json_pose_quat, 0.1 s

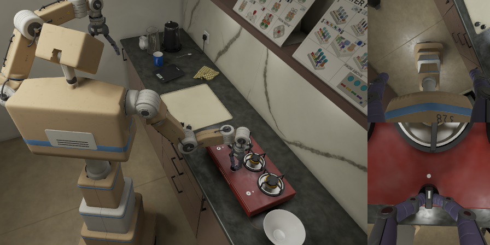R 90 -711 119, -1 0 -100, -87 -49 1, 4, tips 0 -11 144, 0 10 146. L 347 -14 598, 0 0 -100, 0 -100 0, 126, tips 0 75 146, 0 -74 147. Base. Camera -803 -476 1333, 70 3 -72, 8 -100 3
{"right": {"position": [0.090, -0.711, 0.119], "rotation": [0.002, 0.862, -0.507, -0.002], "gripper": 0.004, "thumb": [0.000, -0.011, 0.144], "index": [0.000, 0.010, 0.146]}, "left": {"position": [0.347, -0.014, 0.598], "rotation": [0.001, -1.000, 0.000, 0.001], "gripper": 0.126, "thumb": [0.000, 0.075, 0.146], "index": [0.000, -0.074, 0.147]}, "base": [0.000, 0.000, 0.000]}

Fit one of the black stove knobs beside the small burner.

{"right": {"position": [0.091, -0.710, 0.110], "rotation": [0.007, 0.862, -0.507, -0.005], "gripper": 0.000, "thumb": [0.000, 0.024, 0.121], "index": [0.000, -0.039, 0.100]}}
